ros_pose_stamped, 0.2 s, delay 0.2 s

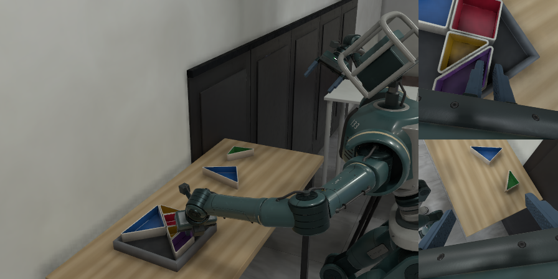R 315 -380 322, 51 54 -67, 86 -36 36, 110. L 530 373 50, 38 -47 -80, -78 -62 0, 16. Base. Camera -2 1430 841, 37 -84 -39, -92 -39 -3
right_pose: {position: {x: 0.3152, y: -0.3800, z: 0.3216}, orientation: {x: -0.722, y: -0.561, z: -0.401, w: 0.062}}
right_gripper: {position: 0.1100}
left_pose: {position: {x: 0.5296, y: 0.3730, z: 0.0502}, orientation: {x: 0.854, y: -0.412, z: 0.287, w: 0.138}}
left_gripper: {position: 0.0161}
base: {forward: 0.0000, left: 0.0000, turn_left: 0.000}

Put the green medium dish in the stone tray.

right_pose: {position: {x: 0.3151, y: -0.3801, z: 0.3214}, orientation: {x: -0.721, y: -0.561, z: -0.401, w: 0.062}}
left_pose: {position: {x: 0.5295, y: 0.3731, z: 0.0661}, orientation: {x: 0.854, y: -0.412, z: 0.286, w: 0.137}}
left_gripper: {position: 0.0179}
base: {forward: 0.0000, left: 0.0002, turn_left: 0.000}
